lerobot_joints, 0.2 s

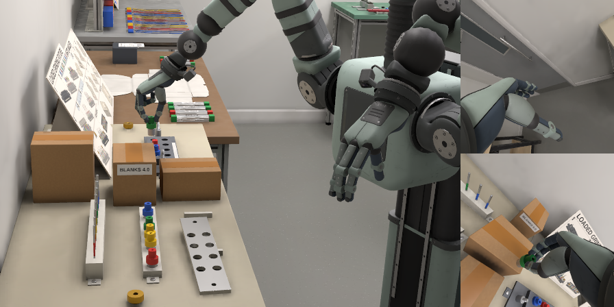R joints 157 2 -55 125 -28 -1 -7, 395 -462 184, -1 1 -100, 87 -49 -1, 8, tips 12 27 105, 20 48 106, 5 47 105, -9 36 48. L joints 166 55 44 99 80 -13 -43, 470 382 329, 0 0 -100, -97 -23 1, 81, tips 13 10 103, 18 -89 104, 3 -89 105, -11 -90 102. Torso joints 727. Base. Camera 1155 1148 718, -49 -80 -33, -86 51 4
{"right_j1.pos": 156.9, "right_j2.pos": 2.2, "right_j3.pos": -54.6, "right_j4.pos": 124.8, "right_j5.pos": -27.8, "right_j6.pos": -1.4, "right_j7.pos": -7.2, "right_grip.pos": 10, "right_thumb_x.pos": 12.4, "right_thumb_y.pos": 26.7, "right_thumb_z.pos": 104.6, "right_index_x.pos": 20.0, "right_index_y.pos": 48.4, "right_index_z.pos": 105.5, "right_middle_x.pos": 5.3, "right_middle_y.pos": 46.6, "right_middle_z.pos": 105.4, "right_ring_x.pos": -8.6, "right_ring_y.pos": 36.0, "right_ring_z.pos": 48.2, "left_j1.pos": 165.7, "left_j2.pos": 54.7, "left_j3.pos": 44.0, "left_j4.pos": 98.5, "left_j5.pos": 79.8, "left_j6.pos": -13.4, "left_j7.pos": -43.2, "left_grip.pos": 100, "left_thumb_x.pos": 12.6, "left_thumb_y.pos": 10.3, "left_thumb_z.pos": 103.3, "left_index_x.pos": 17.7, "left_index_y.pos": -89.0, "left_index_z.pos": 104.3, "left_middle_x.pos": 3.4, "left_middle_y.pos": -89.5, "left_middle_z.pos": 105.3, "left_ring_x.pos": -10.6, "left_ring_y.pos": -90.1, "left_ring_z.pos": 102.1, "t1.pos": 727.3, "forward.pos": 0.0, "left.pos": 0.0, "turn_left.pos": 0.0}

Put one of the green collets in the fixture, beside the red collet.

{"right_j1.pos": 156.4, "right_j2.pos": 7.4, "right_j3.pos": -62.0, "right_j4.pos": 121.0, "right_j5.pos": -30.3, "right_j6.pos": -3.1, "right_j7.pos": -9.7, "right_grip.pos": 0, "right_thumb_x.pos": 13.3, "right_thumb_y.pos": 34.5, "right_thumb_z.pos": 102.7, "right_index_x.pos": 19.0, "right_index_y.pos": 43.6, "right_index_z.pos": 103.8, "right_middle_x.pos": 5.2, "right_middle_y.pos": 43.8, "right_middle_z.pos": 104.2, "right_ring_x.pos": -8.6, "right_ring_y.pos": 36.0, "right_ring_z.pos": 48.2, "left_j1.pos": 165.9, "left_j2.pos": 54.7, "left_j3.pos": 44.0, "left_j4.pos": 98.6, "left_j5.pos": 79.9, "left_j6.pos": -13.4, "left_j7.pos": -43.2, "left_grip.pos": 100, "left_thumb_x.pos": 12.6, "left_thumb_y.pos": 10.3, "left_thumb_z.pos": 103.3, "left_index_x.pos": 17.7, "left_index_y.pos": -89.0, "left_index_z.pos": 104.3, "left_middle_x.pos": 3.4, "left_middle_y.pos": -89.5, "left_middle_z.pos": 105.3, "left_ring_x.pos": -10.6, "left_ring_y.pos": -90.1, "left_ring_z.pos": 102.1, "t1.pos": 726.9, "forward.pos": -0.2, "left.pos": -0.1, "turn_left.pos": 0.0}
